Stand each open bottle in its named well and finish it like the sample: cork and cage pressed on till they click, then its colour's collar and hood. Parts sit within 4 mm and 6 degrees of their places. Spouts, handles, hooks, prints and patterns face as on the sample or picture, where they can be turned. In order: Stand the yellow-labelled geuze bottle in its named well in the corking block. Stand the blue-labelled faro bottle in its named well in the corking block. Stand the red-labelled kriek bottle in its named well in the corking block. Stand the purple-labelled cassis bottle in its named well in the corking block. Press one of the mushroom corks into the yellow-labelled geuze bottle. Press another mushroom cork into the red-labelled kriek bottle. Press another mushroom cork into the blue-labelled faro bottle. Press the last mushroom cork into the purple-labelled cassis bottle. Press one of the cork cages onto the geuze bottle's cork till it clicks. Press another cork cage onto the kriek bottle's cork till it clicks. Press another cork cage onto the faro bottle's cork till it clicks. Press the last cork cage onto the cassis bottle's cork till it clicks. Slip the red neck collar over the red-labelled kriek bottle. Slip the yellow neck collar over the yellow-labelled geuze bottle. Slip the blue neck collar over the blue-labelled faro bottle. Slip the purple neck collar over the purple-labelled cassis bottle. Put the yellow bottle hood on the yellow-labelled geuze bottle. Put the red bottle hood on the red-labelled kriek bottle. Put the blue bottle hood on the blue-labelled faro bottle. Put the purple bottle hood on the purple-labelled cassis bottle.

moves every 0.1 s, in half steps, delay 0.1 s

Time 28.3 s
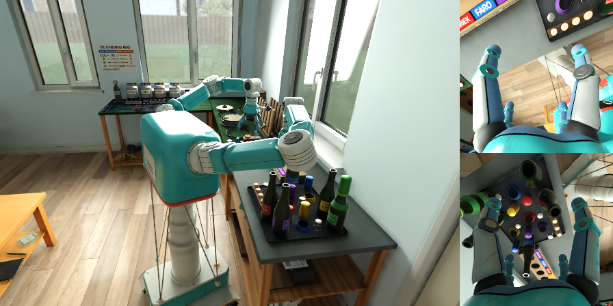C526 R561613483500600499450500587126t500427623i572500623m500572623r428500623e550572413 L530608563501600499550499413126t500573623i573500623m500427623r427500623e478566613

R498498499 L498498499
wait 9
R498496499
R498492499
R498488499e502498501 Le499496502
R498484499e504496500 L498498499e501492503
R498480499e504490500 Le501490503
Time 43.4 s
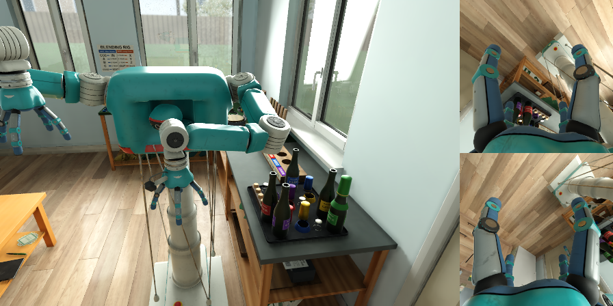C526 R380558397499600501599500515126t500427623i572500623m500572623r428500623e320526431 L467608398499600500401499484126t500573623i573500623m500427623r427500623e531569428

Le468570521
Le465562521
Le475542516
hold
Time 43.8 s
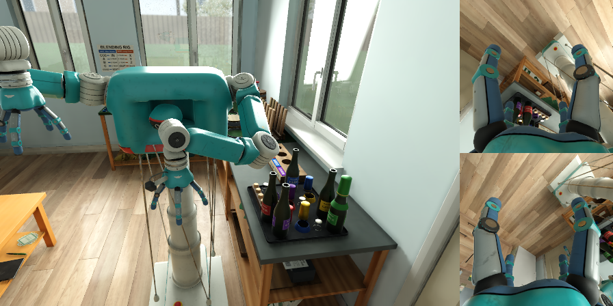C526 R380558397499600501599500515126t500427623i572500623m500572623r428500623e320526431 L467608398499600500401499484126t500573623i573500623m500427623r427500623e525582432

L499496502
hold
hold
L518500501500492500500t500495500i495500500m500505500r505500500e521498503
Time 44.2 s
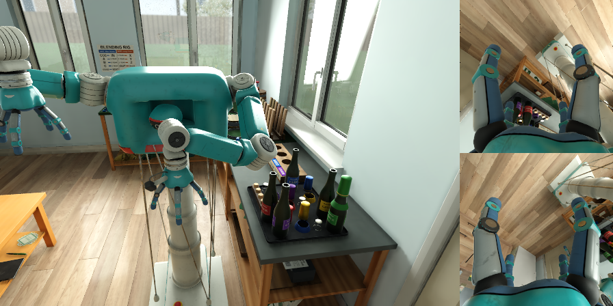C526 R380558398499600501599500515126t500427623i572500623m500572623r428500623e320526430 L467608398499600500401499484126t500573623i573500623m500427623r427500623e525582432

L540504502500484500500t500488500i488500500m500512500r512500500e546490503
L566510505500476500500t500488500i488500500m500512500r512500500e574482508
L585510509500468500500t500490500i489500500m500511500r511500500e595474515
L595508515500464500500t500494500i489500500m500511500r511500500e606466524
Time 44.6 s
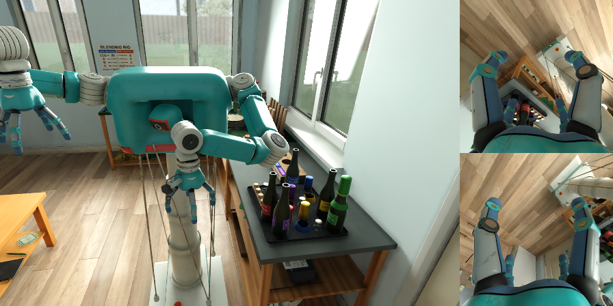C526 R380558397499600501599500515126t500427623i572500623m500572623r428500623e320526431 L480610399500600499406499467106t500560623i560500623m500440623r440500623e540579434

L599506524500464500500t500495500i489500500m500511500r511500500e608458532
L599504531500464500500t500495500i489500500m500511500r511500500e606450540
L597502537500464500500t500494500i489500500m500511500r511500500e600446548
L595500540500464500500t500493500i489500500m500511500r511500500e590464560
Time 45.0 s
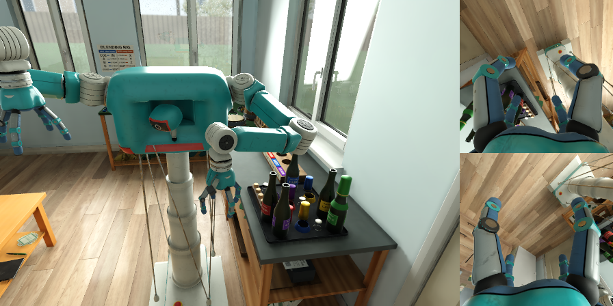C526 R380558397499600501599500515126t500427623i572500623m500572623r428500623e320526431 L501612405500600499418499443087t500553624i547500624m500453624r453500624e563568443

L594498545502464501500t500492500i488500500m500511500r512500500e577478567
L592498548502466501500t500491500i488500500m500511500r512500500e572486576
L590496552500466500500t500491500i495500500m500505500r505500500
L588494552501464498500t500489500i495500500m500505500r505500500
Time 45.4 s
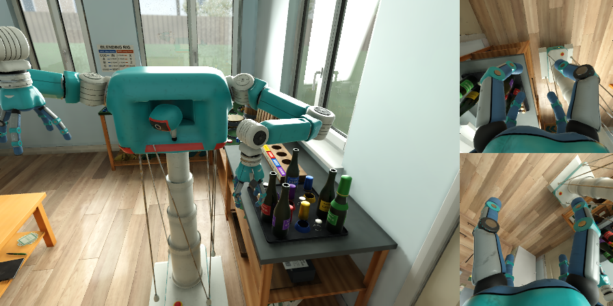C526 R380558397499600501599500515126t500427623i572500623m500572623r428500623e320526431 L522612415499600499436499423065t500542624i535500624m500465624r465500624e579564460

L586494556501464498500t500498499i495500499m500505499r505500499
L584488559500466500500t500490497i482500494m500519494r518500494
L581482560500466500500t500496499i498500499m500502499r502500499
L570478554500464500500t500489498i489500497m500511497r510500497e528452585
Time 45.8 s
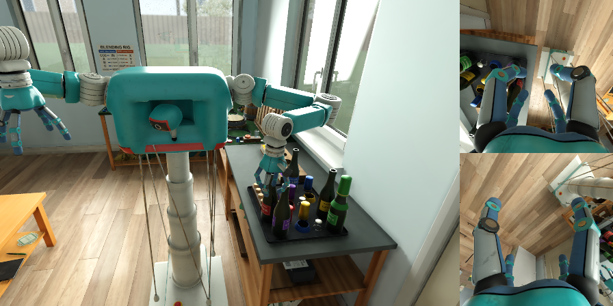C526 R380558398499600501599500515126t500427623i572500623m500572623r428500623e320526431 L541610427500600499459499409044t500533622i524500621m500476621r476500621e590555480

L557478546501466498500t500499501i508500502m500492502r492500502e518456570
L535490531503472499500i507500502m500493502r493500502
L518500517500480500500
L508502507500490500500
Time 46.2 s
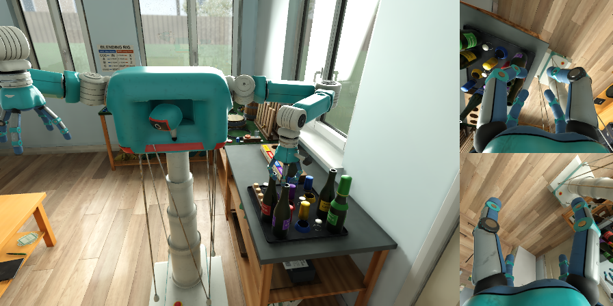C526 R380558398499600501599500515126t500427623i572500623m500572623r428500623e320526431 L549608434500600499480499402049t500531623i530500623m500469623r470500623e593548492

hold
hold
hold
L501498503
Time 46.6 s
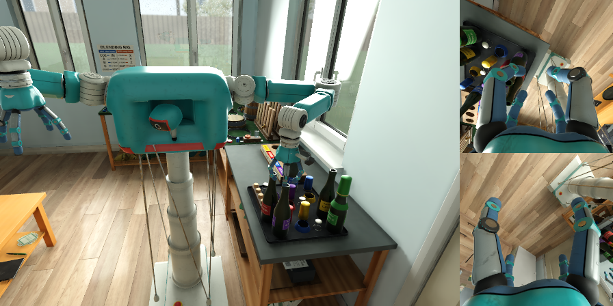C526 R380558398499600501599501515126t500427623i572500623m500572623r428500623e320526431 L549608435500600500481500402050t500532623i532500623m500468623r468500623e593548492

hold
L499498502e499524502
Le500546504
Le496556502
Le493562501
